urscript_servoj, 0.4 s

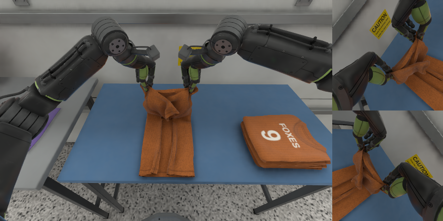R joints 98 36 -86 99 79 -70 40, 526 -78 941, -7 0 -100, 89 45 -6, 1, tips 15 31 123, 22 48 125, 4 47 126, -12 47 121, -28 49 109. L joints 75 27 -54 98 60 -90 33, 533 66 938, -6 -1 -100, -89 45 5, 1, tips 15 -35 125, 21 -50 125, 8 -51 126, -12 -47 121, -28 -49 109. Torso joints 304. Base. Head 0 47. Camera 103 0 1272, 68 0 -73, 0 -100 0
servoj([1.7174, 0.6315, -1.5061, 1.7322, 1.3738, -1.2162, 0.6922]) # right
rq_move(253) # right
set_thumb([0.015, 0.031, 0.123]) # right
set_index([0.022, 0.048, 0.125]) # right
set_middle([0.004, 0.047, 0.126]) # right
set_ring([-0.012, 0.047, 0.121]) # right
set_little([-0.028, 0.049, 0.109]) # right
servoj([1.3087, 0.4716, -0.9490, 1.7067, 1.0542, -1.5712, 0.5684]) # left
rq_move(253) # left
set_thumb([0.015, -0.035, 0.125]) # left
set_index([0.021, -0.050, 0.125]) # left
set_middle([0.008, -0.051, 0.126]) # left
set_ring([-0.012, -0.047, 0.121]) # left
set_little([-0.028, -0.049, 0.109]) # left
set_torso([0.304])
set_base([0.000, 0.000, 0.0000])
set_head([0.0017, 0.8188])

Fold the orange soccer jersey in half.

servoj([1.7539, 0.6938, -1.4879, 1.9234, 1.3884, -1.2756, 0.8168]) # right
rq_move(255) # right
set_thumb([0.020, 0.067, 0.107]) # right
set_index([0.018, 0.026, 0.114]) # right
set_middle([0.005, 0.035, 0.119]) # right
servoj([1.3076, 0.5310, -0.9310, 1.9320, 1.1094, -1.6689, 0.7235]) # left
rq_move(255) # left
set_thumb([0.021, -0.075, 0.104]) # left
set_index([0.018, -0.028, 0.114]) # left
set_middle([0.005, -0.039, 0.119]) # left
set_base([0.000, 0.000, -0.0001])
set_head([-0.0003, 0.8199])
